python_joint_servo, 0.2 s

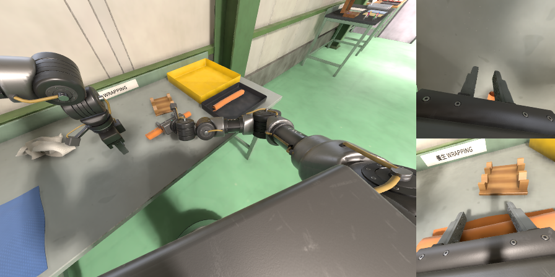R joints 60 22 -85 97 3 -56 -107, 674 -18 28, 86 31 -40, 35 -94 1, 79. L joints 113 20 -117 104 -67 16 102, 518 164 86, 0 0 -100, 94 34 0, 29. Torso joints 634. Base. Head -22 52. Camera 119 -28 523, 58 -23 -79, -37 -93 0
right.servo_j([1.049, 0.382, -1.490, 1.689, 0.052, -0.981, -1.863])
right.gripper.move(0.079)
left.servo_j([1.969, 0.352, -2.043, 1.812, -1.163, 0.285, 1.780])
left.gripper.move(0.029)
torso.move(0.634)
base.move(0.000, 0.000, 0.000)
head.move(-0.380, 0.904)

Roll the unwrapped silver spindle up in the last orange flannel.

right.servo_j([1.046, 0.365, -1.481, 1.638, 0.036, -0.946, -1.849])
left.servo_j([1.969, 0.351, -2.043, 1.807, -1.163, 0.288, 1.777])
